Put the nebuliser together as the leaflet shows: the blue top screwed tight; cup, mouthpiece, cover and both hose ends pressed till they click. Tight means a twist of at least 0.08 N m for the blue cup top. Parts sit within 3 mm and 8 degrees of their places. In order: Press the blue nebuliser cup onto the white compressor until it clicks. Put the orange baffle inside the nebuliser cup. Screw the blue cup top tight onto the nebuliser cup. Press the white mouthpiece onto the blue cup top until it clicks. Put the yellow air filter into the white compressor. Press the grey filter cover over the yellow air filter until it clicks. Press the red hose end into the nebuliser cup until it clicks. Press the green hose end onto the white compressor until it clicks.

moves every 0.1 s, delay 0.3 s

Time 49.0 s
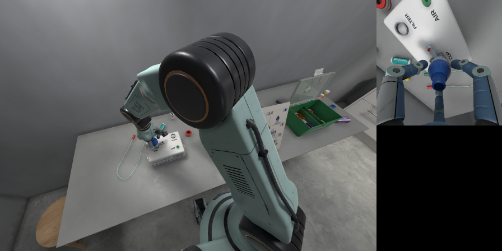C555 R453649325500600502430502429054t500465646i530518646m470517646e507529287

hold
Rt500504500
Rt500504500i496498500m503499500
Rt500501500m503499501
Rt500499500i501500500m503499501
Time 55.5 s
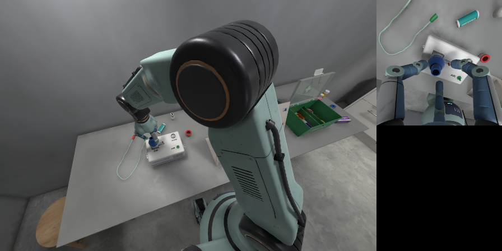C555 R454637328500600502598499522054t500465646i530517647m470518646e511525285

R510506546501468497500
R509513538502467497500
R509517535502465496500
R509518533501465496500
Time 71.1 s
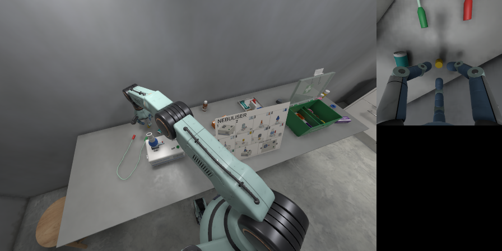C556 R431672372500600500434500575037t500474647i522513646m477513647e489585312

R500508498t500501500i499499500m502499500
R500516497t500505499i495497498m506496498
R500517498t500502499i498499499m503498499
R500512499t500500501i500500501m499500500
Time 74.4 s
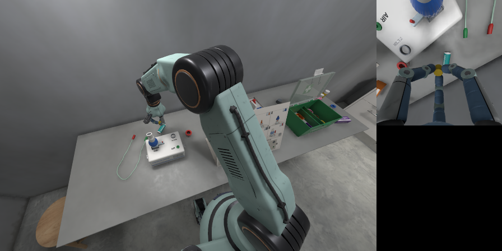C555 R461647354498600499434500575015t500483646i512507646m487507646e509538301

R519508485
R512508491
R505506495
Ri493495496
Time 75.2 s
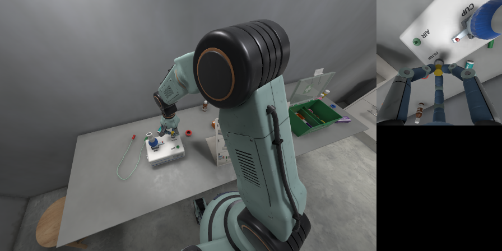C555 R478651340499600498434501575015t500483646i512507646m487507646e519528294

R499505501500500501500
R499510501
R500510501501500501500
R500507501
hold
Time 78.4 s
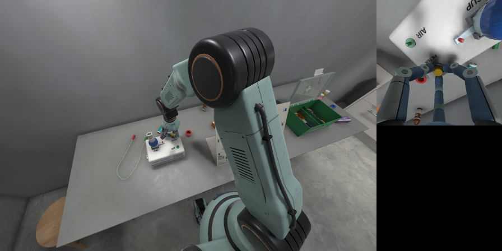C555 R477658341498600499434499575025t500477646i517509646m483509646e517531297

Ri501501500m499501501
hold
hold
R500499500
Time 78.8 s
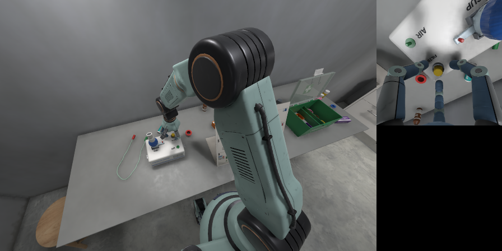C555 R477658341498600499434499575050t500467647i529516647m471517647e517531297

R500498500
R500492500
R500484500
R502483502
R505488505500501500500
R510492512500505500500
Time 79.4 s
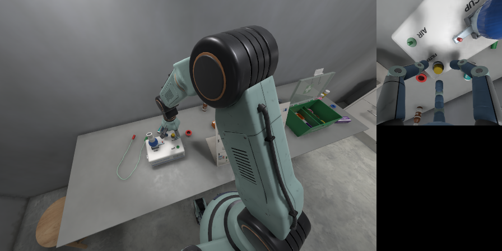C556 R477655341498600499434499575050t500467647i529516647m471517647e518530296

R516494518500509499500
R521495523500516499500
R525496526500523499500
R527498526500525498500
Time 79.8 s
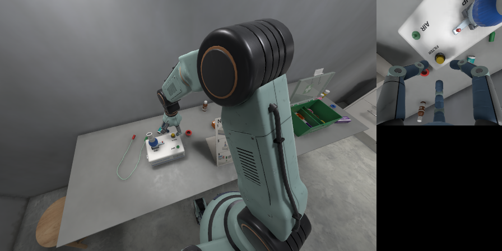C555 R481650345498600499438499579050t500467647i529516647m471517647e520528295

R529500525500523498500
R527502522501516499500
R523503518501509500500
R515503512500504500500
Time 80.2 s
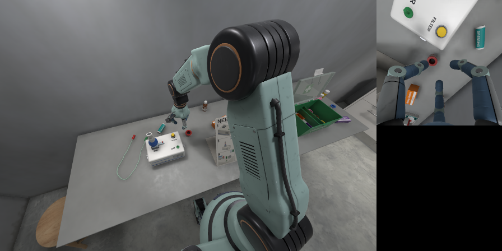C555 R492649356499600499467501594050t500467647i529516646m471517647e525529299

R506501505
hold
R500500499
hold
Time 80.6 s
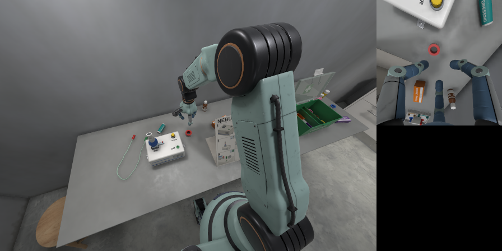C556 R500650363499600499480501598050t500467647i529516646m471517647e528531303

hold
B500497500
B501494500
B501492500
B501489500
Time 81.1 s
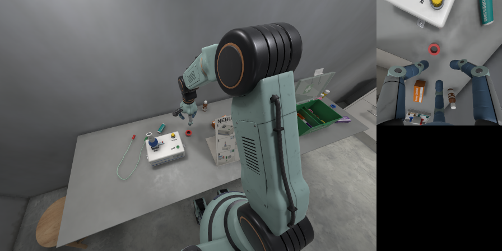C555 R500650363500600500479500598050t500467647i529516646m471517647e528531303

B502486500
B503484500
B503482500
B502479499
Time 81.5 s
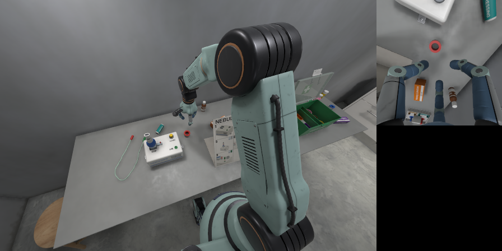C556 R500650363500600500479500598050t500467647i529516646m471517647e529531303

B503477499
B503475500
B503473500
B504471500
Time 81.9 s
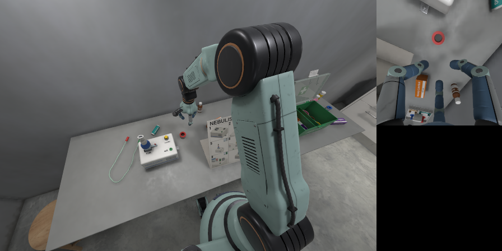C556 R500650363500600500479500598050t500467647i529516646m471517647e529531303

B504469500
B504467499
B505466499
B505466500
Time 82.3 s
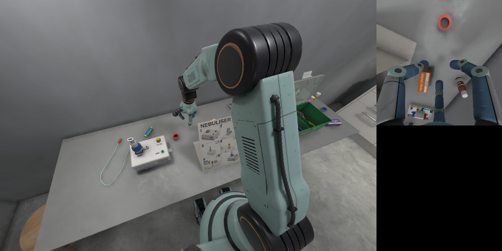C555 R500650363500600500479500598050t500467647i529516646m471517647e529531303

B505464500
B505462499
B505461499
B505462500
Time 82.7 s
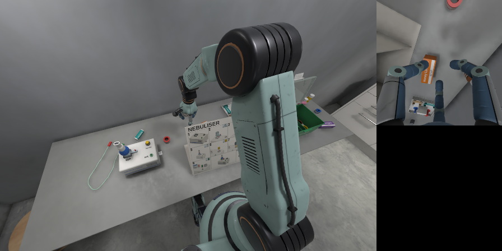C556 R500650363500600500479500598050t500467647i529516646m471517647e528531303

B505461500
B505461500
B505461499
B505461499
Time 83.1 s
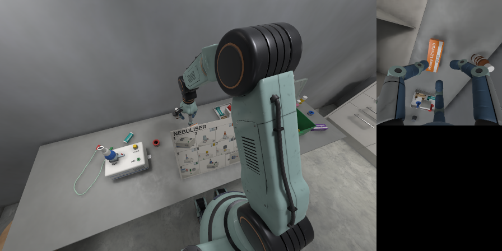C555 R500650363500600500479500598050t500467647i529516646m471517647e528531303

B505461500
B505461500
B505462499
B505464499
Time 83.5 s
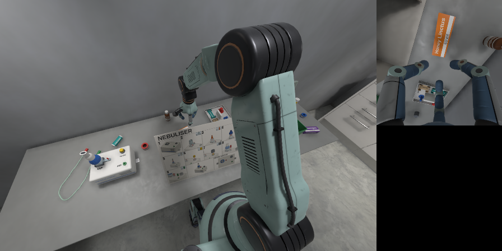C555 R500650363500600500479500598050t500467647i529516646m471517647e528531303

B505464500
B504465500
B504467500
B504469499
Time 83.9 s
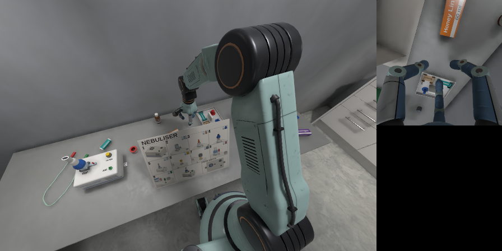C555 R500650363500600500479500598050t500467647i529516646m471517647e528531303

B504470499
B504472500
B504474500
B503476500
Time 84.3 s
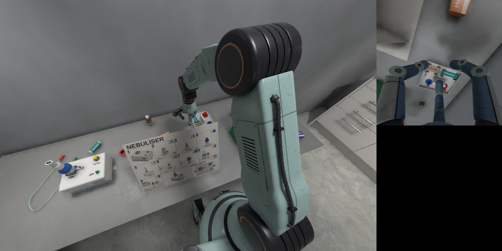C555 R500650363500600500479500598050t500467647i529516647m471517647e528531303

B502478500
B502481500
B503483500
B502485500
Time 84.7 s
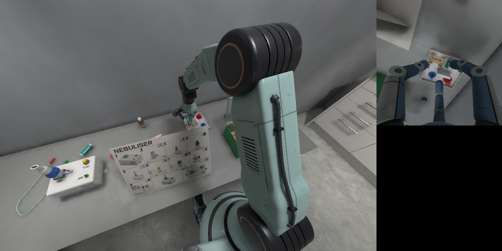C556 R500650363500600499479500598050t500467647i529516646m471517647e528531303

B502488499
B501491499
B501493500
hold
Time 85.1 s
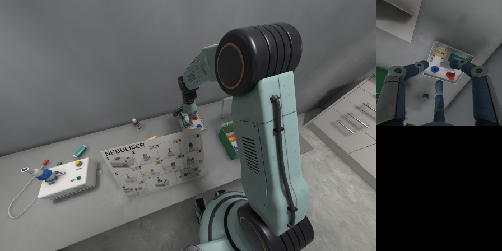C556 R500650363500600499479500598050t500467647i529516646m471517647e528531303

B500499500
hold
hold
hold
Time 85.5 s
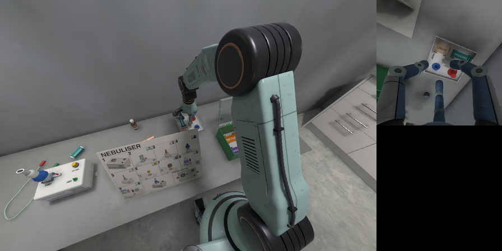C556 R500650363499600500479500598050t500467647i529516646m471517647e528531303

R502500501
R511503505
R522505511
R532507518500499498500
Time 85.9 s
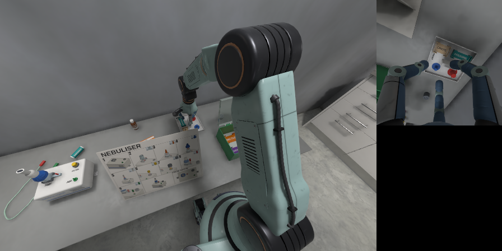C555 R500650363500600500479500598050t500467647i529516646m471517647e528531303

R540507522500498497500
R545508526499496495500
R548508529499495492500
R548512528499494490500
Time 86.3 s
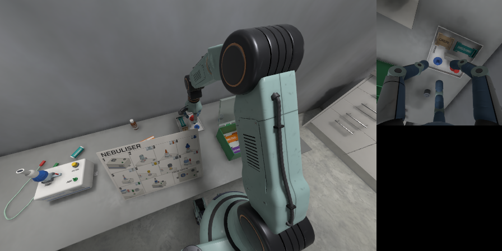C555 R509652367501600500479501598050t500467647i529516646m471517647e532532306

R550517526498493489500
R549520523498493490500
R547521520499495492500
R541521516499496494500
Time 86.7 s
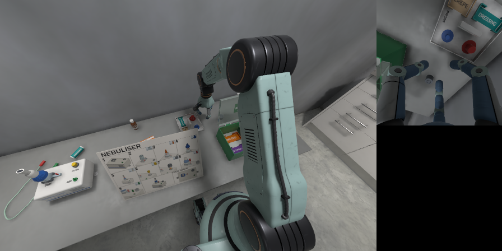C555 R530656379511599498472505596050t500467647i529516646m471517647e538539314

R532519512
R523516508500499498500
R515512505
R507507503
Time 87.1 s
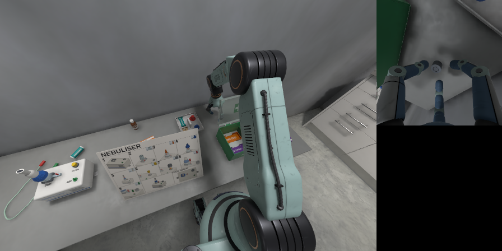C556 R550665388522597496465511593050t500467647i529516646m471517647e543550323

hold
hold
hold
hold
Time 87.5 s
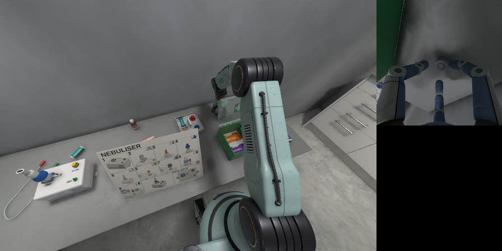C556 R558671391524597496464512593050t500467647i529516646m471517647e547554326

R501507502
R501514503
R502516502
R502514500
R501511500
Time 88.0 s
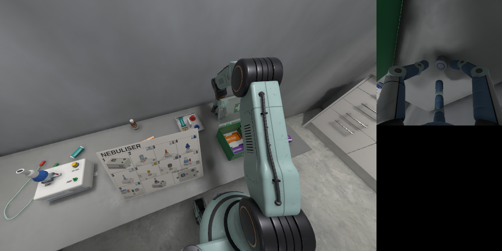C555 R558672391524597497464512593050t500467647i529516646m471517647e547555326

R501508500
R501504500
hold
hold
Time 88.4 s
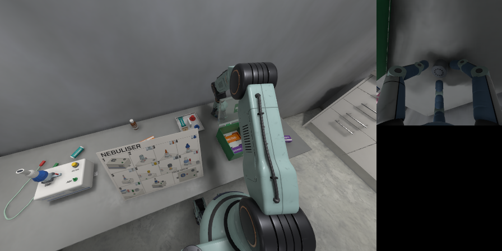C555 R558678392524597496464512593050t500467647i529516646m471517647e547560328

Rt500507500i495497500m506496500
Rt500502499i498499499m502498499
Rt500506498i493496498m507496497
Rt500505500i496498500m505497500
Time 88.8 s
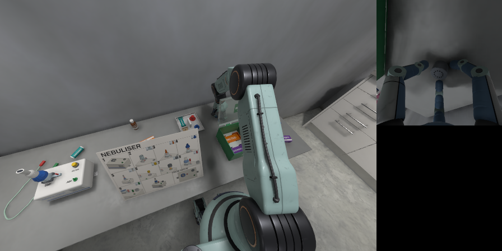C555 R559679392524597497464512593050t500467647i529516646m471517647e547560329

Rt500504501i497499501m503498501
Rt500503501i498499501m502499501
Rt500504500i497498500m504498500
Ri496498500
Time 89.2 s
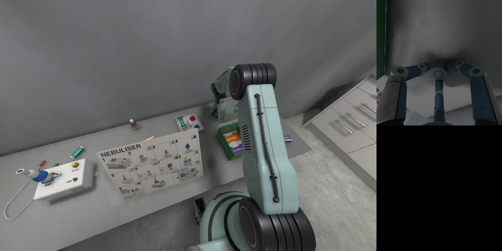C555 R559679392524597497464512593036t500474646i523513646m478513646e547560329

Rt500504498i495497498m505497498
Rt500508496i490494495m510494495
Rt500511495i487492493m514492493
hold
hold
